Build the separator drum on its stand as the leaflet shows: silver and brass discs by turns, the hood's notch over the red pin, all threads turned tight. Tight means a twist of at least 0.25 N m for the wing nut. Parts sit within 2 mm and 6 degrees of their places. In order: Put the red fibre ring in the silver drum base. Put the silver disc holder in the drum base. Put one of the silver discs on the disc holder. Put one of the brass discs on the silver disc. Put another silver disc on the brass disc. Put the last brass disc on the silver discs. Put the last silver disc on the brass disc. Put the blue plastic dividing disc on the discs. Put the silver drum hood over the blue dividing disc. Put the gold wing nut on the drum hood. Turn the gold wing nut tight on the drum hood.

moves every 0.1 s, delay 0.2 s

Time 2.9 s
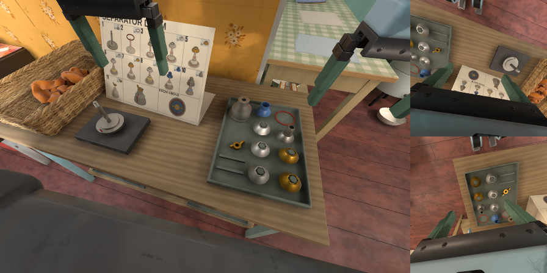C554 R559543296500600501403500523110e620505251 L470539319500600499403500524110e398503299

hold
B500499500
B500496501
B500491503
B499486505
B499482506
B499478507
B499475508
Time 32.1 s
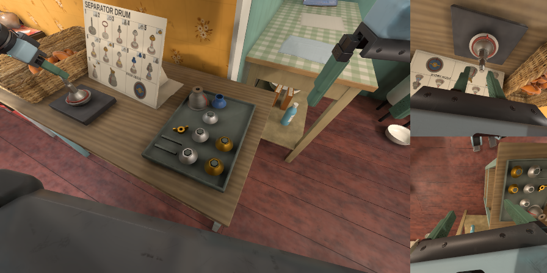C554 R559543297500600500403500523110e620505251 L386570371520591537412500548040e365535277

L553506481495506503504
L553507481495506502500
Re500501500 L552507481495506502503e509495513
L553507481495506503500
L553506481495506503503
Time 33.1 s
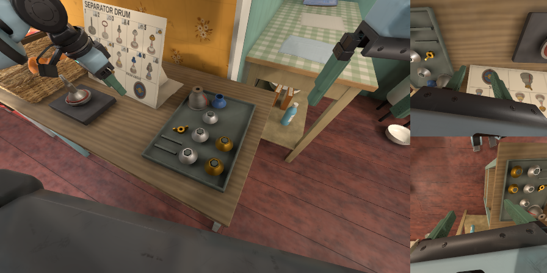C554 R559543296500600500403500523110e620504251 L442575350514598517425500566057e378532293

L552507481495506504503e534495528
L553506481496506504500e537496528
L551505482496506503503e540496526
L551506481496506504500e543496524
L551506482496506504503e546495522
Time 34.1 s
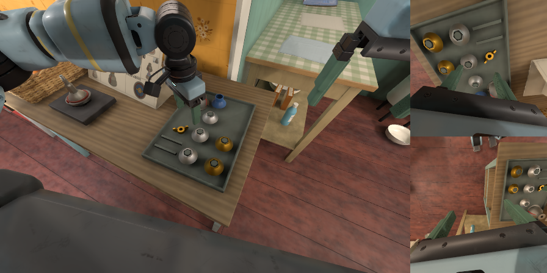C554 R559542296500600500403500523110e620504251 L495584330501600501441500580069e420529315

L503524498e506511502
L501511500500500500500
L500505500
hold
L500500500
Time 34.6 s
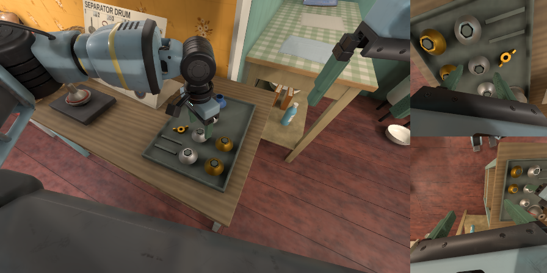C554 R559543296500600500403500523110e620505251 L499595329500600500442500581069e424534316

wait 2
L499510500
L499519500
L499522500
L500518501
L500511500
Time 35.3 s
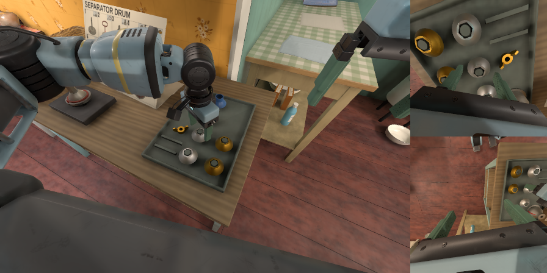C554 R559543296500600500403500523110e620505251 L499600329500600500442500581069e424538316

hold
L500500500
L500500500500500500484
hold
hold
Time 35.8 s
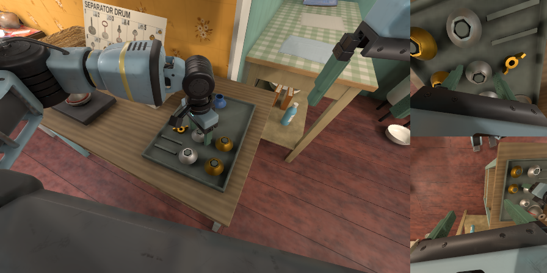C554 R559543296500600500403500523110e620505251 L499604329500600500442500581068e424539316

hold
hold
L500500500500500500492
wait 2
L500484500
L499467501
L493455503500499500500e491475497
L484453505500498500500
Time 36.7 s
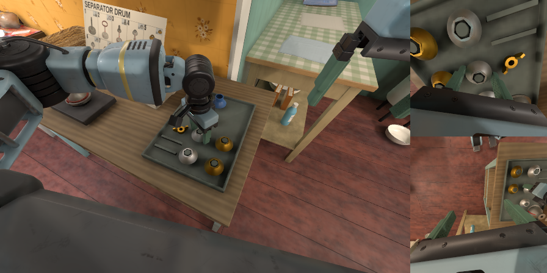C554 R559543296500600500403500523110e620505251 L499599329500600501442500581058e423536316

L469462511500497500500
L456476516499495500500
L448486518499494500500
L447492519500494500500e461498485
L446494519500494501500e463498482
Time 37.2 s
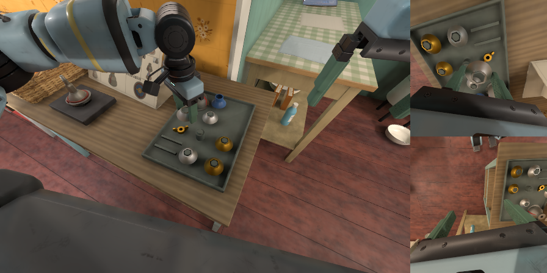C554 R559543297500600500403500523110e620505251 L484581334501600500437500578058e408529312

L447494519500493501500e466500482
L447494518500493500500e468502481
L447494519500494500500e471502481
L446495519500494501500e474501481
L446494519500493501500e478501483
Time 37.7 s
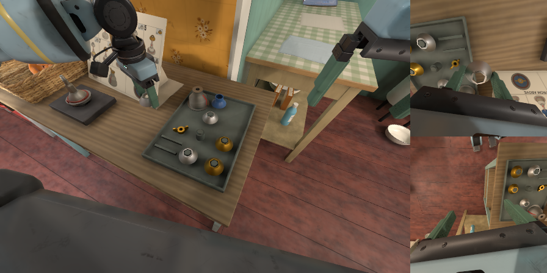C554 R559543297500600500403500523110e620505251 L455578345501600500428500570058e390529302

L447494519500493501500e482502485
L447494519500494500500e485502487
L446494518500494500500e487501488
L446493519501494501500e490499490
L447494519501494501500e493500493
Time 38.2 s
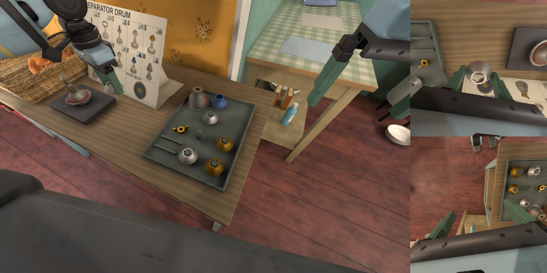C554 R559543296500600500403500523110e620505251 L427574355501600500421501561058e380530294

L447494518500493501500e497499497
L447495518500493501500e500498500
L448497519500494500500e503499502
L449503518501494500500e505499506
L454511517501494501500
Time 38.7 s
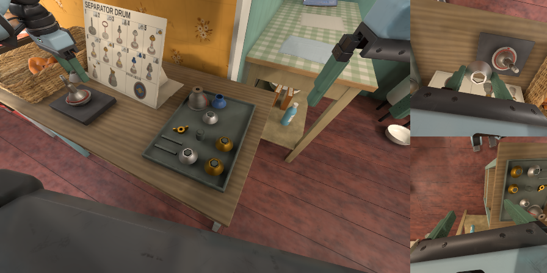C554 R559543296500600500403500523110e620505251 L398571365500600500414500551058e379529293

L471523511
L489531505500499501500
L498530501
L500523500
L501512500
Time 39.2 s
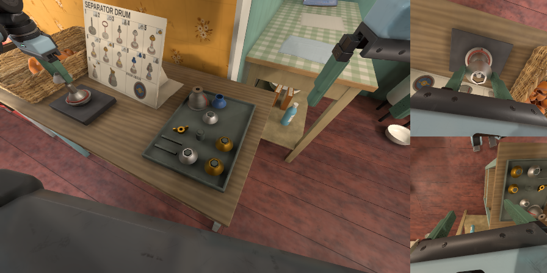C554 R559543296500600500403500523110e620505251 L382582371500600500411500545058e380533295

hold
L501500501
hold
hold
hold
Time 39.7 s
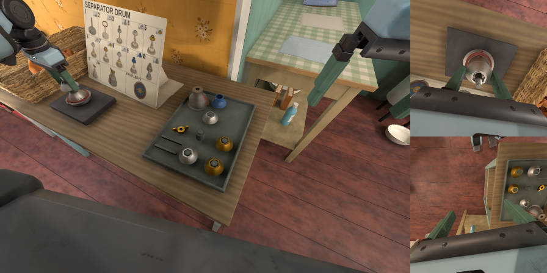C554 R559543297500600500403500523110e620505251 L382586372500600500411500545058e380535295

L500501500
L500503501500499500500
L500505501
L501505500500499500500
L500506500
L500506500
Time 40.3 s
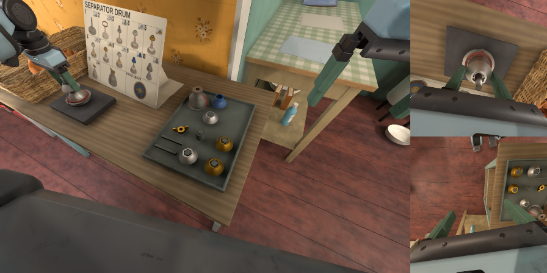C554 R559543297500600500403500523110e620505251 L382588372500600500410500544058e380535295

L500506500
L500505500
L500505500
L500505500
L500505500
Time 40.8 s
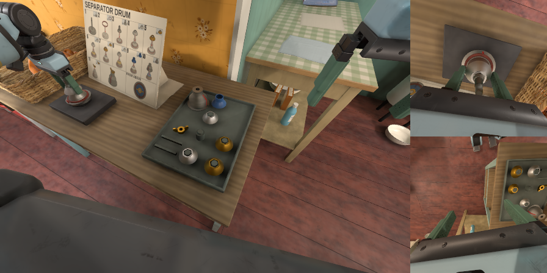C554 R559543297500600500403500523110e620505251 L382591372500600500410500544058e380537295

L500506500
L500506500
L500505500
L500505500
L500505500
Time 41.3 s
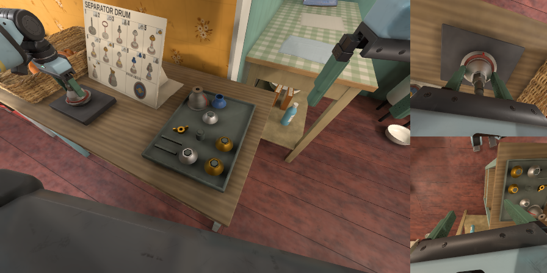C554 R559543297500600500403500523110e620505251 L382594372500600500410500544058e380538295

L500504500
L500502500
hold
hold
L500502500500500500510
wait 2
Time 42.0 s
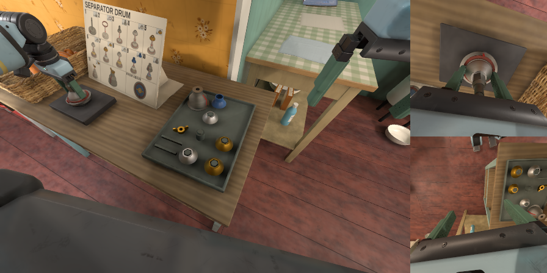C554 R559543297500600500403500523110e620505251 L382595372500600500410500544059e380538295

hold
L500491500
L500476500
L500461500e501483501
L500450500e502479501
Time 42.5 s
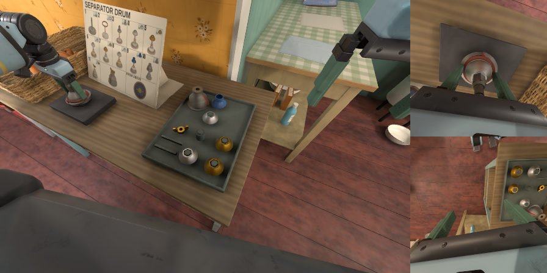C554 R559543297500600500403500523110e620505251 L382593372500600500410500544068e380537295

L509451497500501500500e502482499
L524464491500504500500e497487495
L538480486500506500500e494492494
L547495483499507500500
L552503481499508500500
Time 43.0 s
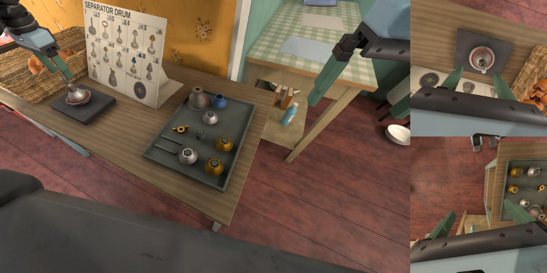C554 R559543297500600500403500523110e620505251 L389571369500600501412499547068e379529293

L554505481500509500500
L554506481500509499500
L554506481499508499500e506498505
L554506481499508499500
L554505480500509499500
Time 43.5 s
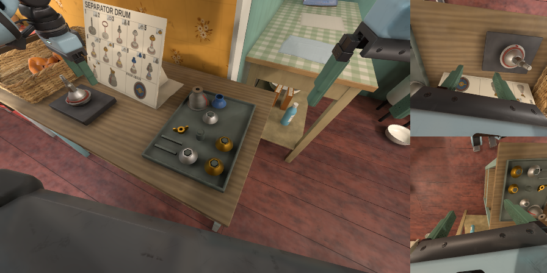C554 R559543297500600500403500523110e620505251 L416572359500600501420499560068e379530293

L554505480500509499500
L553505481499508500500
L553505481499508500500e520497516
L553505481500509499500e522495516
L553505480500509499500e525496517
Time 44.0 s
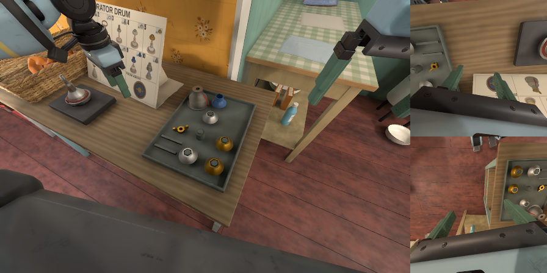C554 R559542296500600500403500523110e620504251 L445575348499600500430499572068e388529300

L553505480500508500500e530499519
L553505481500508500500e532498518
L553505481500509499500e537497518
L553505480500509499500e539499517
L552505481500508500500e541498515
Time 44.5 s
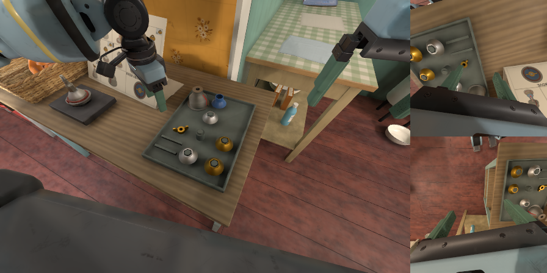C554 R559543296500600500403500523110e620505251 L473578337500600501443499582068e404527310

L553505481500508500500
L553505480500508500500
L551507481500508499503
L549509482500508499500e545501506
L542516484500507500500
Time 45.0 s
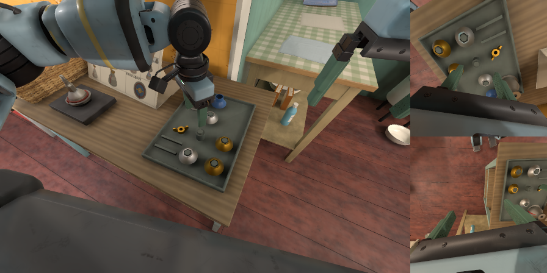C554 R559543296500600500403500523110e620505251 L501580326500600501456499590068e428528316

L529525489500505500500
L517529494
L507527498500501499500
L502518499
hold
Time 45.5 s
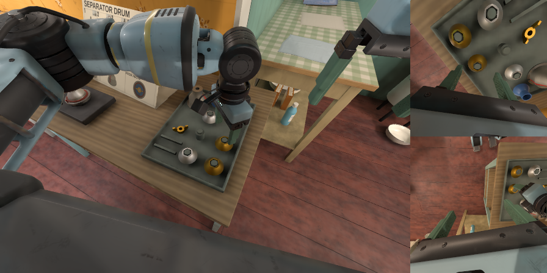C554 R559542296500600500403500523110e620504251 L517590320500600500464500593071e441531317

L500502500
hold
hold
hold
L499509501
L499518501
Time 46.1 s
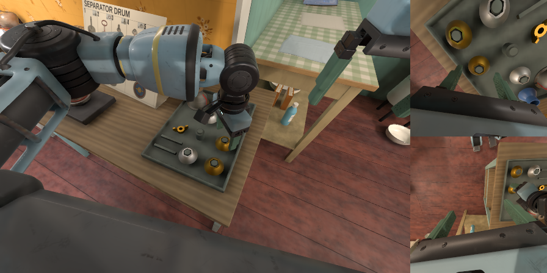C554 R559542296500600500403500523110e620504251 L518594319500600500464500593071e441534317

L500522501
L501519500
L500511500e501502500
hold
hold
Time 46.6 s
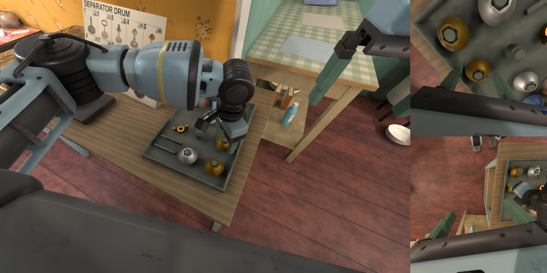C554 R559542296500600500403500523110e620504251 L518603320500600500464500593071e442539317

L500500499500500500482
L500500500
hold
hold
hold
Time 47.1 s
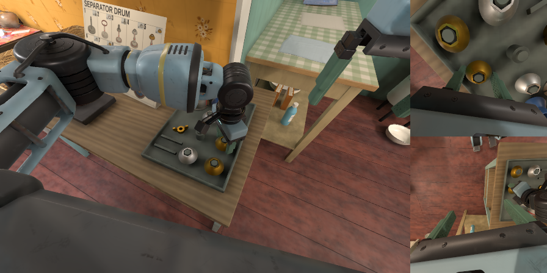C554 R559542296500600500403500523110e620504251 L518603320500600500464500593056e442538317

L500500500500500500494
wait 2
L500484500
L499468500
L494456502500499500500
L485453505
L471462511500497500500e471478497
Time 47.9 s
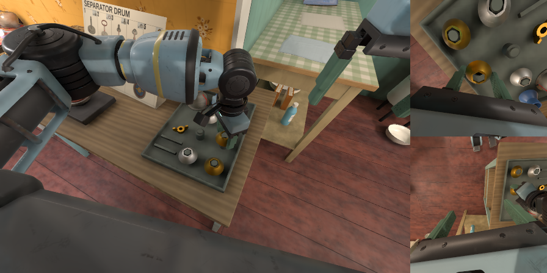C554 R559542296500600500403500523110e620504251 L517592320500600501464500593056e440533317

L458476516500495500500
L450487519499495500500
L448494519499495501500
L447495519500495501500e455500490
L448495519500494501500e456498486
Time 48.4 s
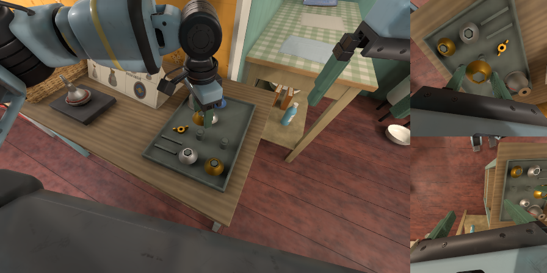C554 R559543296500600500403500523110e620505251 L498580328501600500458500591056e425527316

L447495519500494500500e460499485
L447495520500495500500e463501484
L447494520500495500500e465502483
L448495519500494501500e468501482
L448496519500494501500
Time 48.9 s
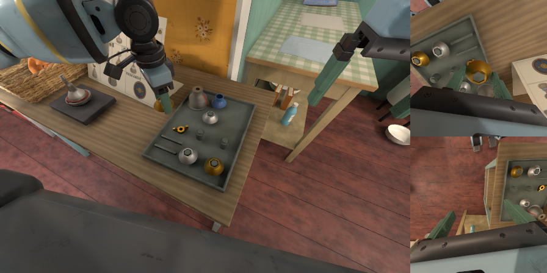C554 R559543296500600500403500523110e620505251 L467577339501600500448500586056e398528307

L448496519500495500500
L448494520500495500500
L447495519500494501500
L448495519500494501500e483500485
L448495519500495500500e486498487
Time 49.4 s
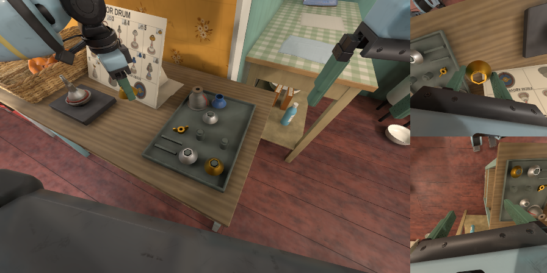C554 R559543296500600500403500523110e620505251 L439575350500600500440500580056e384530298

L447495520501495500500e489499490
L447495519501494501500e491500491
L448495519500494501500
L448495519500495501500
L448496519500495501500
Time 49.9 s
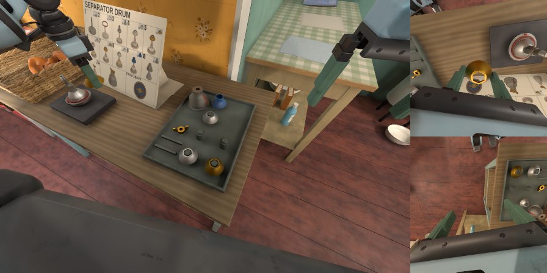C554 R559543296500600500403500523110e620505251 L411572361500600500432500573056e378530293

L448498519501495500500
L451504518501495500500
L456512516500495501500e509500507
L473523511
L490531506501499501500
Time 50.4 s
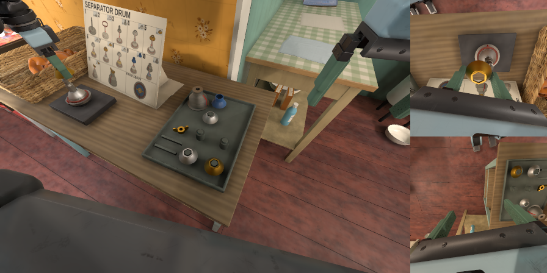C554 R559543297500600501403500523110e620505251 L385574371501600500425501566056e381530295

L499530502
L500521500
L501511500
hold
hold
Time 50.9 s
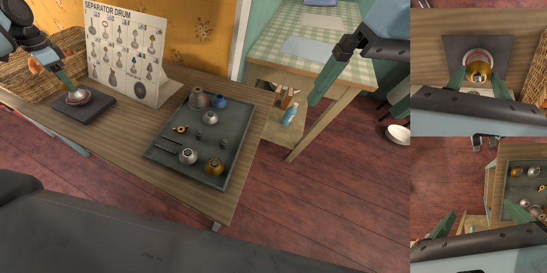C554 R559543297500600500403500523110e620505251 L382586372500600500425500566056e380535295

L500500500
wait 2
L500501500
L501503500
L501505500
L500506500
L500506499
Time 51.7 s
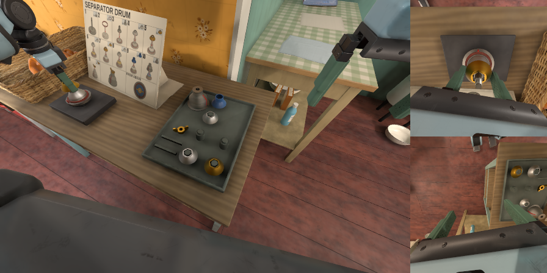C554 R559543297500600500403500523110e620505251 L382587372500600500425500566056e380535295

L500506499
L500505500
L500505500
L500505500
L500506500
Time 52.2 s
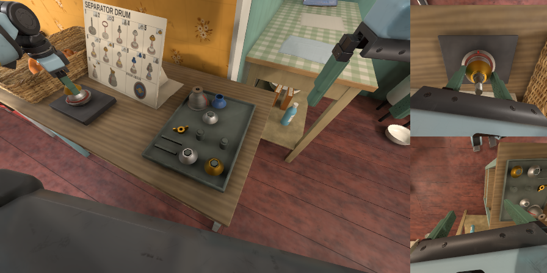C554 R559543297500600500403500523110e620505251 L382590372500600500425500566056e380536295

L500506500
L500506500
L500505500
L500505500
L500504500
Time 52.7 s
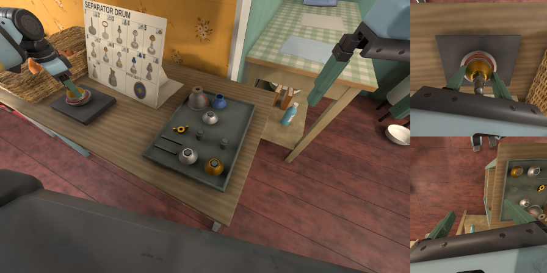C554 R559543297500600500403500523110e620505251 L382593372500600500425500566056e380538295

hold
hold
L500502500500499500512
hold
L500501500
hold
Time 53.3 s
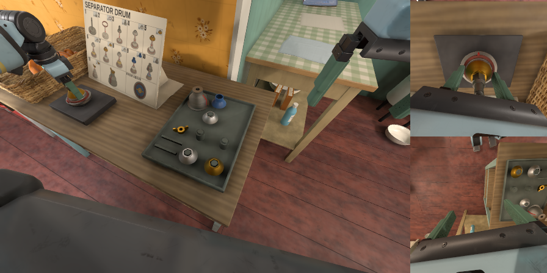C554 R559543297500600500403500523110e620505251 L382595372500600501424500565068e380538295

L500491500
L500476500
L500460500e501483500
L501448500e505478503
L510452495499502500500e502481498
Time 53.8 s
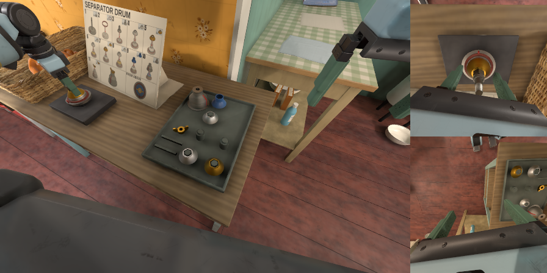C554 R559543296500600500403500523110e620505251 L382585372500600501424500565068e380534295

L526469486499504500500
L539486478500505500500
L547498473500506500500
L550504472500506500500
L551507472499506500500e495502494
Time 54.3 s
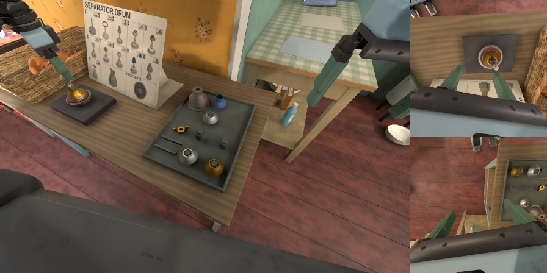C554 R559543297500600500403500523110e620505251 L397571363500600501429499570068e376530291

L551507472499507499500e497499496
L550507472499507499500
L550507471499506499500
L551507471499507499500
L552506472500507499500
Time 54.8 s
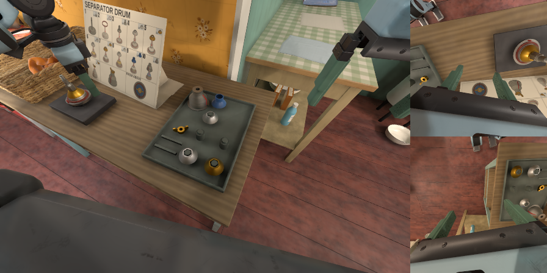C554 R559543297500600500403500523110e620505251 L423574348499600501438499578068e375531289

L552507472500507499500e513497513
L550507472499506499500e516495515
L551506471499506500500e521495519
L550506472500507500500e523498520
L550506472500507499500e527498521
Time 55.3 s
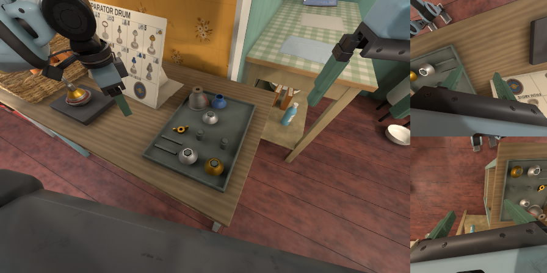C554 R559543296500600500403500523110e620505251 L450577332500600500447499585068e383529297

L550506472499506499500e531497522
L550505472499506499500e536494522
L549508472500507500500
L547511473500507500500
L540517477500505499500
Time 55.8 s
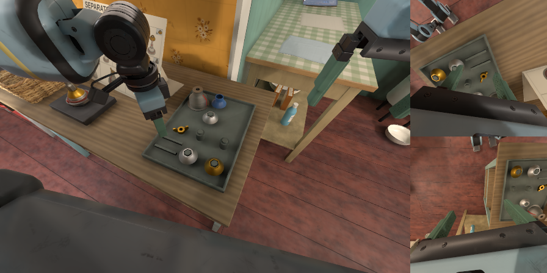C554 R559543296500600500403500523110e620505251 L476581317500600500458499591068e400527308

L528525484500503499500
L516529491500502500500
L507526496
L502519499
L500509500e499502500
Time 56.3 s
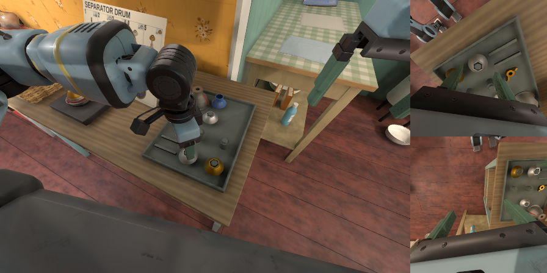C554 R559543296500600500403500523110e620505251 L490593309499600500464499593068e414533314

hold
hold
L500500500
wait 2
L500510500
L500519500
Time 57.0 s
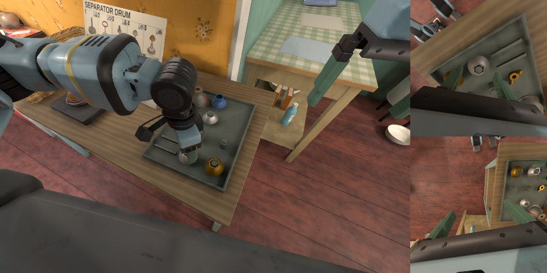C554 R559543297500600500403500523110e620505251 L490595309500600500464499593068e414534314

L500522500
L500519500
L500511500
hold
hold
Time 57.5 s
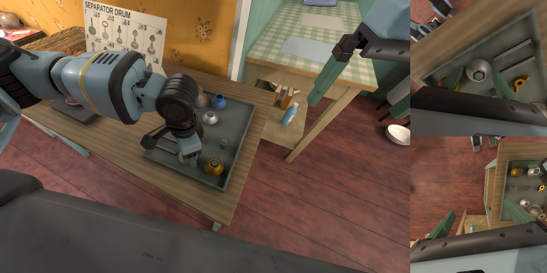C554 R559543297500600500403500523110e620505251 L490604309500600500464500593068e414539314

L500500500500500500484
hold
hold
hold
hold
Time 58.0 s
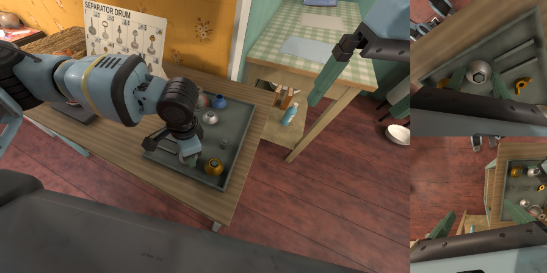C554 R559543297500600500403500523110e620505251 L490604309500600500464500593056e414539314

L500500500500500500494
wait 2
L500484500
L499467501e496481499
L493455504e490474495
L484453508499498500500e483476492
L472462516500496500500e471483487
L459477522499495500500e461494482
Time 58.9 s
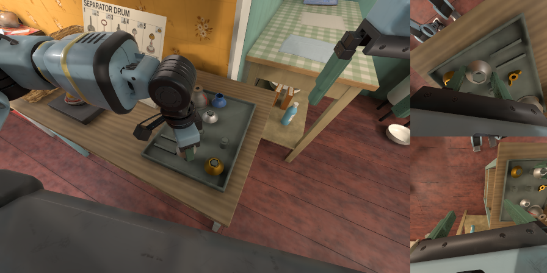C554 R559543297500600501403500523110e620505251 L488590311500600501463499593056e410530313

L453485528500494500500e458497479
L451493528500493501500e463502479
L451494528500493501500e465503478
L450494528500494500500e469505478
L450494528500494500500e472503478
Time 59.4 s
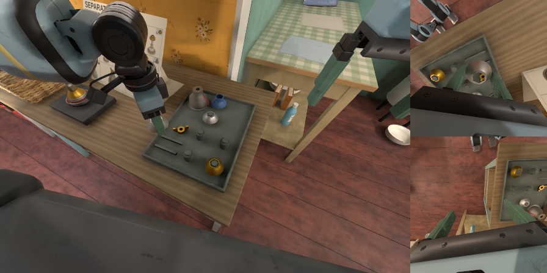C554 R559543296500600500403500523110e620505251 L465579323500600500454500589056e390529302

L450495527500493501500e478502481
L451494528501493501500e482501483
L451494528501494501500
L451494527500494500500
L451494528500494500500
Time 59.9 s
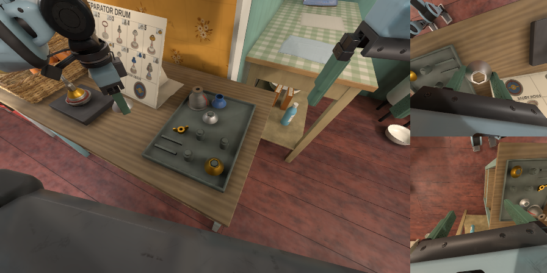C554 R559543296500600501403500523110e620505251 L439576339500600500443500582056e377530292

L450494528500493501500
L451495528501493501500
L451494528501493501500e500496499
L451494528501494501500
L452494528501494501500
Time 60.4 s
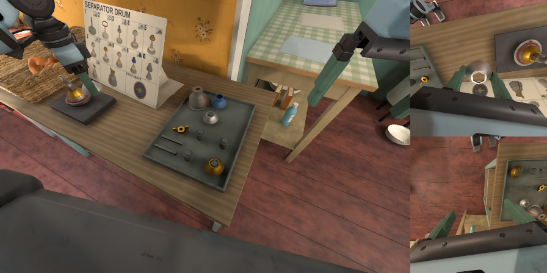C554 R559543296500600500403500523110e620505251 L413573354501600500434500575056e375531289

L452497528500494500500
L453503527500494500500
L458511525501494501500
L473523516
L489531507e501508504
